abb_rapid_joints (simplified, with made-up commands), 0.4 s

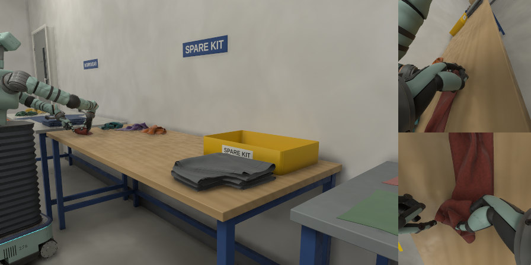R joints 65 30 -57 59 123 -135 68, 464 -187 33, -82 -31 -47, 44 17 -88, 5, tips 13 25 106, 17 43 106, 3 43 106. L joints 65 25 -80 100 50 -45 42, 396 -117 25, 6 -17 -98, -35 92 -18, 0, tips 28 -65 79, 24 -93 102, 5 -33 53. Torso joints 254. Base. Camera -671 -2087 349, 79 59 -16, 60 -80 0
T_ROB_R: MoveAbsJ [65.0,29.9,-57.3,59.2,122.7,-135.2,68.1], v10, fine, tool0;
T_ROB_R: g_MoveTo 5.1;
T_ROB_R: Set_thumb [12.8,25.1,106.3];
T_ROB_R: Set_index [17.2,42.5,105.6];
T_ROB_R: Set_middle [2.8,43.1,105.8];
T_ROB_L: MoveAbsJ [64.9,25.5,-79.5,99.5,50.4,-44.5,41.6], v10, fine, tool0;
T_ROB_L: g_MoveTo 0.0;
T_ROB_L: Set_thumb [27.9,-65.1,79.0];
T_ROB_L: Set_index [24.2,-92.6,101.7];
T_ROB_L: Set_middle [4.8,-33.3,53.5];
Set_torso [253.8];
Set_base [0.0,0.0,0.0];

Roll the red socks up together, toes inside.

T_ROB_R: MoveAbsJ [64.8,29.7,-57.2,58.7,122.2,-135.0,67.6], v10, fine, tool0;
T_ROB_R: g_MoveTo 0.0;
T_ROB_R: Set_thumb [14.2,47.1,99.3];
T_ROB_R: Set_index [16.5,32.3,101.6];
T_ROB_R: Set_middle [3.6,36.8,103.0];
T_ROB_L: MoveAbsJ [68.0,26.2,-80.9,94.6,55.0,-38.9,36.0], v80, fine, tool0;
T_ROB_L: Set_thumb [27.9,-65.0,79.0];
T_ROB_L: Set_index [24.2,-92.7,101.7];
T_ROB_L: Set_middle [4.9,-33.3,53.4];
Set_base [0.0,0.1,0.0];
